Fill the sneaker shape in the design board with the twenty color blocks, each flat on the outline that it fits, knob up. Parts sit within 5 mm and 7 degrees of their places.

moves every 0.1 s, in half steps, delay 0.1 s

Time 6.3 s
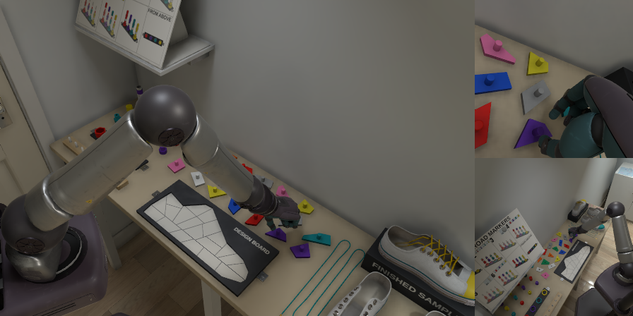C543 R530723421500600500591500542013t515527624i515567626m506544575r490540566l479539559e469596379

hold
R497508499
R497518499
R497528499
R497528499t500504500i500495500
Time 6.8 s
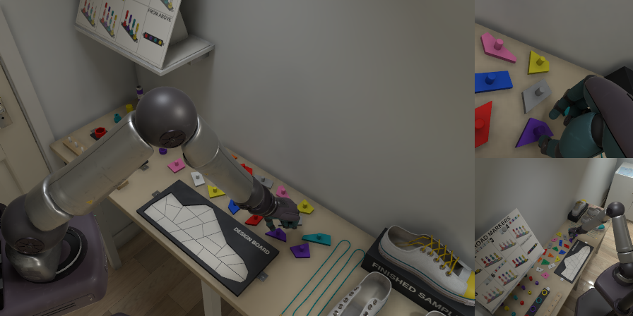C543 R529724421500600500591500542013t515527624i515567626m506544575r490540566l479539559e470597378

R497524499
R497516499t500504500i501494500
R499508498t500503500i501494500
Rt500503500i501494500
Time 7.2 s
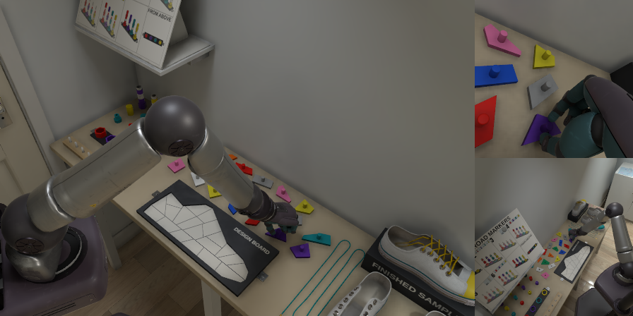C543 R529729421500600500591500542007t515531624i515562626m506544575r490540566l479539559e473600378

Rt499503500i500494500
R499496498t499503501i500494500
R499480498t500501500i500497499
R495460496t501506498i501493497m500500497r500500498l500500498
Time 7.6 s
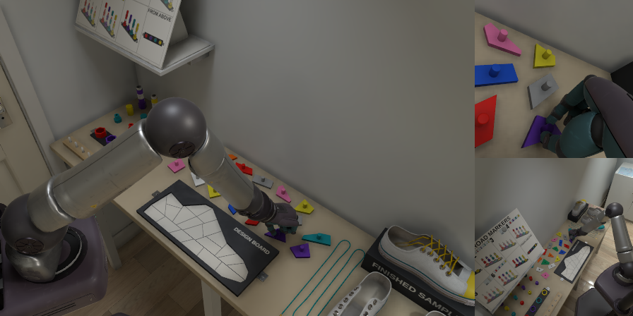C543 R529729421500600500591500542003t515533625i516557626m506544575r490540566l479539559e473601377

R483442484500504500500t501508497r500500497l501500497
R466438468500510500500t501510497i501491497m500500497
R444454443500518500500m500500497r500500497l501501497e456446471
R424478422500524500500m500500497r500500497e464458451
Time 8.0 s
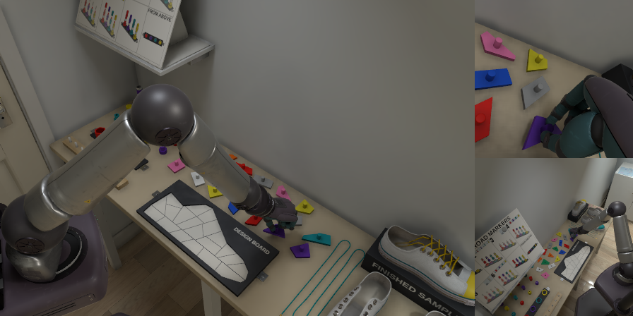C543 R528723419500600500591500541001t515533624i516556626m506544572r490540564l479539557e467593377

R409494405500528500500t501508498m500500497r500500497l500500498e470466441
R404502401500528500500m500500497r500500497l500500498
R411512410500526500500
R426524426500522500500m500500497r500501498l500501498
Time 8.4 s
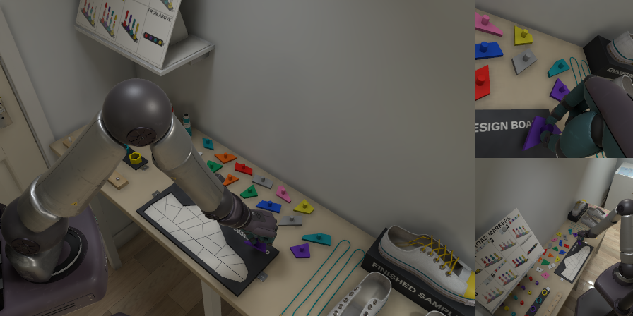C543 R512718403501600500597499524001t515533624i516556626m506544568r490540560l479540554e461586367

R449532449498516501500
R471532470
R486522487501504502500t502509498m500501499r499501499
hold
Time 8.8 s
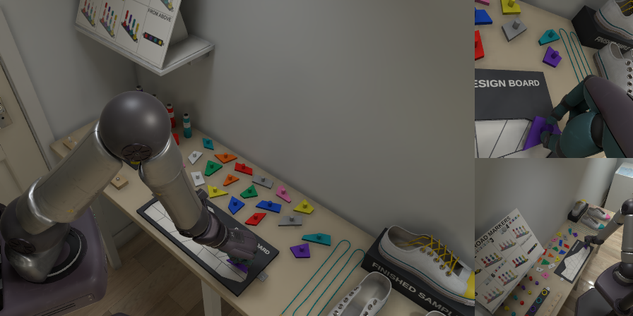C543 R502723392500600500599500514002t515533624i516555626m507544565r490541558l479541552e463588362

R497502499500500500500
hold
hold
R502500499500506500500
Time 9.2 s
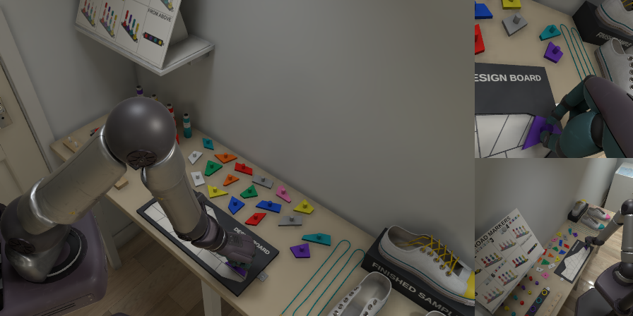C543 R501725392500600500599500513002t515533625i516556626m507545565r490541558l478541552e464589361

R502502499500512500500
R502506499500512500500
R500512500
R502512499
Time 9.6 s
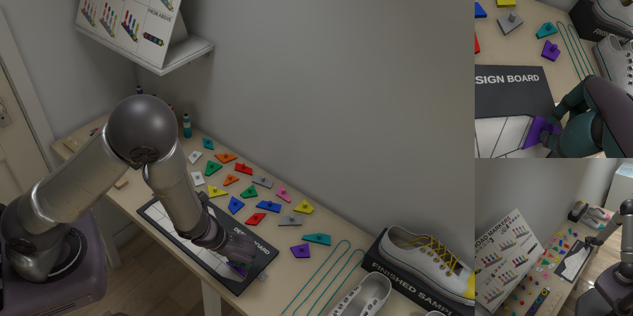C543 R502725392500600500600500508002t515533625i516556626m507545565r490541558l478541552e464590363

R504512498t501507498i501494498r500501500
R504508498t500502499i500498499
Rt500499500i500501500r500499500
R499502498502498499500t500497500i500503500r500499500
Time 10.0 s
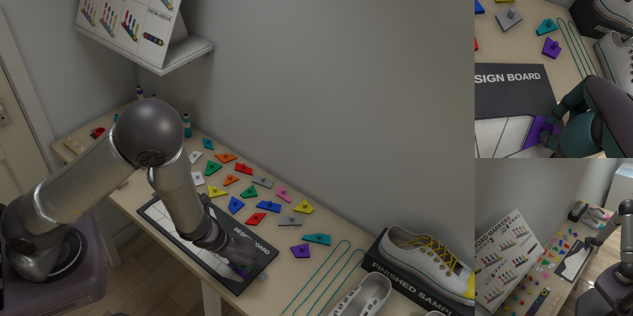C543 R502728392500600500600500507002t515533624i516556626m507545565r490542558l478541552e466592363

R499496498t500495500i499505500
R499478498500500500500t500494500i499509500m500500502r500500503l500499503
R500454504500504500500t500498500i499506500m500499507r500499504l500499504
R505432522500514500500t500501500l500499503e440442544
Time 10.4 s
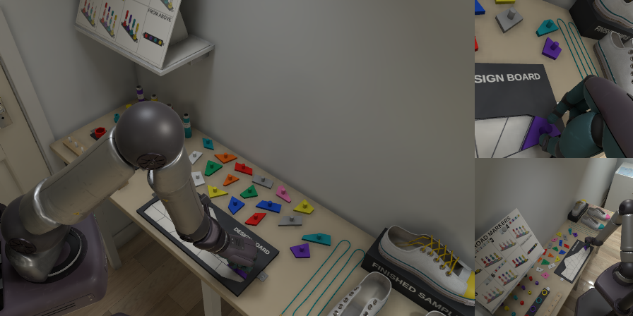C543 R502727392500600501600500508010t515528624i515561626m507545565r490541558l478540553e466591362

R509426545500526500500m500501504r500500502l500500502e431440576
R519444571500540500500m500500502r500500502l500500502e446462604
R524470591500550500500m500500502r500500502e472492611
R527490605500560500500r500500502l501500502e504522597
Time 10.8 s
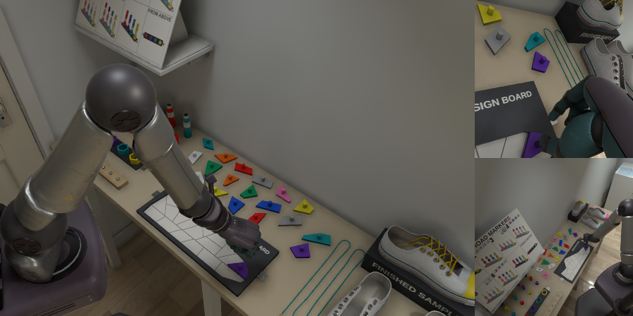C543 R505715398500600501600500494011t515529624i515565626m507545571r490540562l478540557e455582374

R530498620500570500500m499500502r500500502e527544587
R528506625498576501500r500500502l501500501e543564584
R523526621499574503500l500500501e550582589
R516544602499562503500r500500501
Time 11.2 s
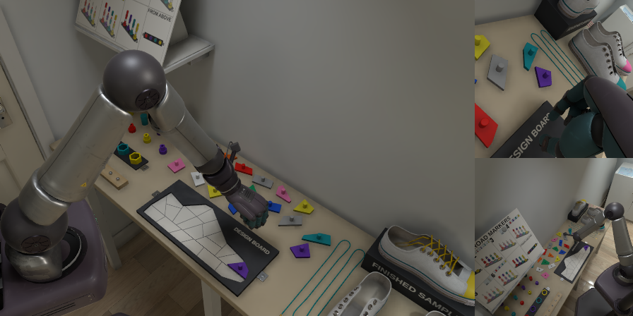C543 R511714419501600500589499454010t515529624i515565626m506544574r490540565l479540559e458588391

R511550566501542502500
R507542535500522500500
R503524510502510499500
hold
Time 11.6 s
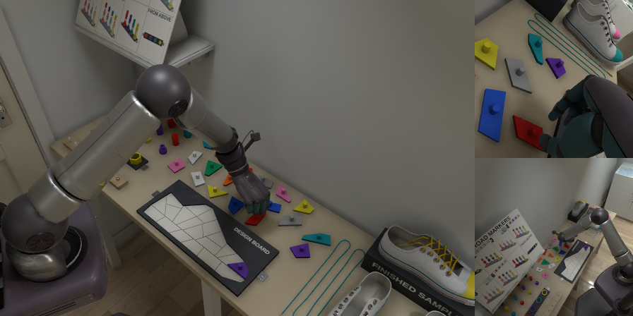C543 R513721434500600499572500431010t515529624i515565626m506544574r490540566l478540559e465601403

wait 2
R499498498
hold
R499506498
R499516498
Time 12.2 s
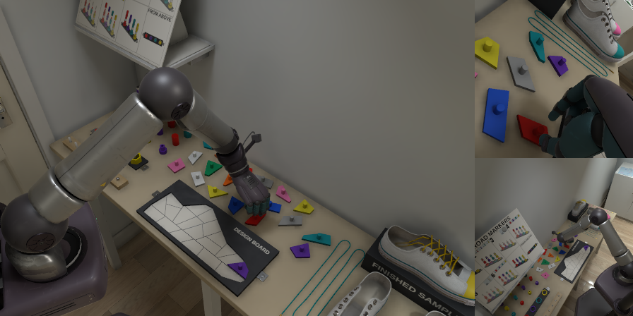C543 R514724435500600500570500429010t515529624i515565626m506544574r490540566l478540559e466603404

R499524498
R499528498t500503500i500496500
R499524498t500505500i501494500
R499518498t500505500i501493500
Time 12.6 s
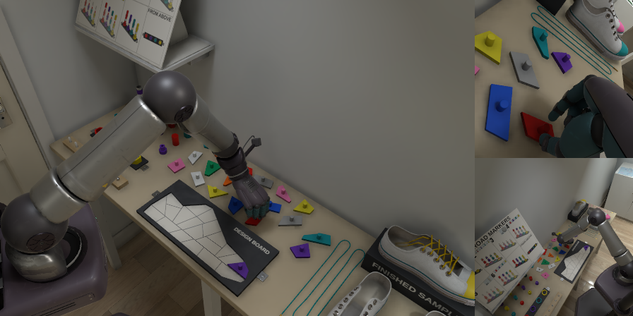C543 R514728435500600500570500429008t515530625i515563626m506544574r490540566l478540559e467605405

R500510500t500505500i501493500
Rt500505500i501494500
R499500498t500503499i500496499
Rt501507498i501492497m500500498r500500498l501500499
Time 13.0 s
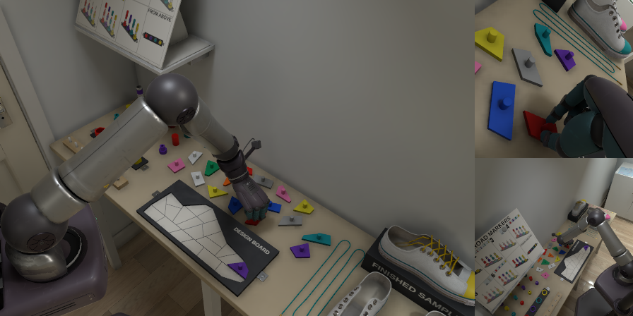C543 R514730435500600500570500429002t515534625i516558627m506544574r490540566l478540559e468607406

R498484496t501507497m501500497r500500497l501500497
R498462496500498500500t501510497i502490497
R496444493500488500500m500500497r500500497
R493438486500476500500t501509498m500500497r500500497l500500498
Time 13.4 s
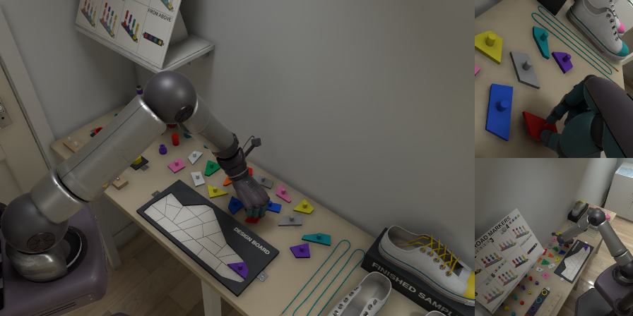C543 R514728435500600500571500429001t515535624i516557626m507544572r490540563l479540557e467605405

R490452476500456500500
R485472467500440500500i501491497m500500497r500500497l500501498
R480490461500426500500
R478496457500420500500m500500497r500501498l500501498
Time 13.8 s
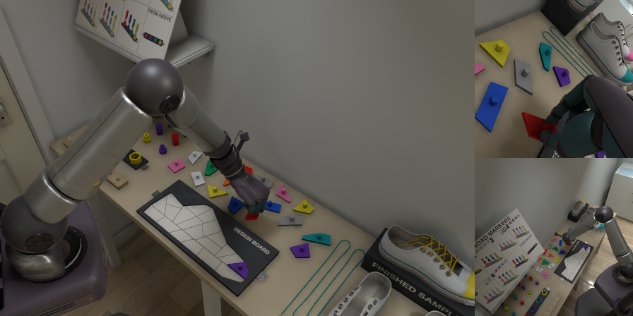C543 R512719431500600500588500453001t515535625i516557626m506544568r490540560l479540554e462595398

R475498456500416500500
R475500456500416500500
R474500457501418502500m500500499r500501499l500500499
R473500456501418502500
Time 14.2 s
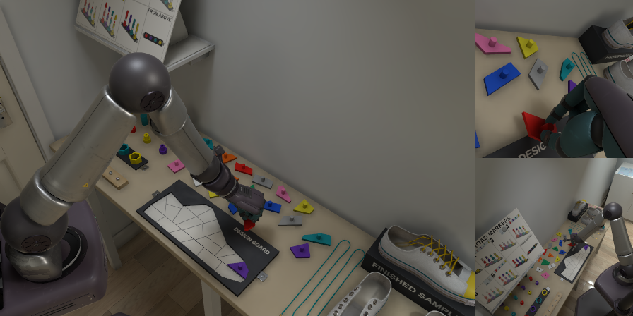C543 R508719423501600500600499503001t515535625i516557626m506544565r490541558l478541553e459588390

R475498456500416500500
R476498458502416499500e530516343
R477498460502416499500e525530330
R479498459503416501500
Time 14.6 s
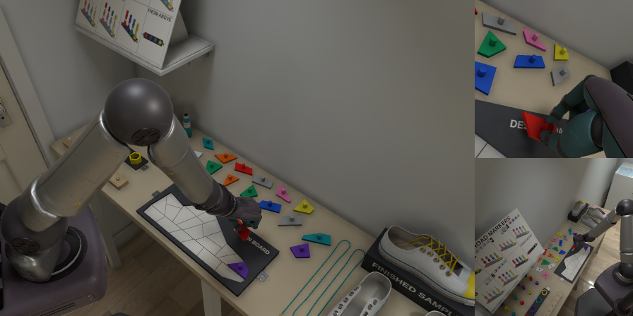C543 R504719417500600499588501547001t515535625i516557626m506544565r490542558l478541552e462587369

R479498459502416499500
R481498458502416499500
R481496458504416498500
R484496459504416498500
